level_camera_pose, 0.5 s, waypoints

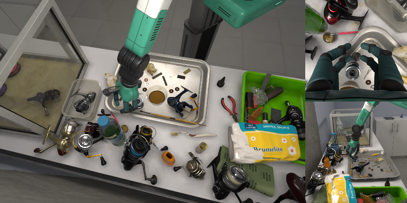R -138 641 295, -28 95 -16, -51 0 86, 22, tips 18 -19 146, 18 19 146, -18 19 147, -18 -19 147. Camera 681, -3 90 44, 100 3 0
R466660324472595484449500586022t500500500i500500500m500500500r500500500

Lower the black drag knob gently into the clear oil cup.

R466661324472595484450500586014t500504500i500496500m500495500r500505500
